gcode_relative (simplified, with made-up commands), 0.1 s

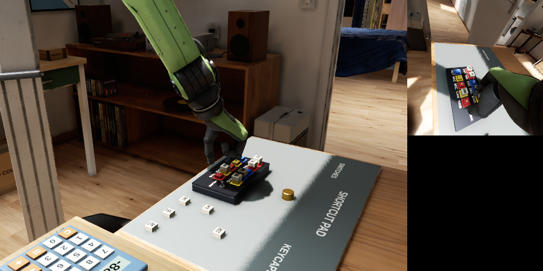R 271 -516 86, -12 19 -98, 97 -19 -15, 14, tips 15 26 124, 15 67 125, 6 44 74, -10 40 66. Base. Camera -92 -1170 445, 41 83 -37, 90 -44 0

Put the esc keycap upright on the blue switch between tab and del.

G91 G1 X-11.4 Y-3.7 Z-0.9 A0.7 B-0.4 C3.9 S13.9
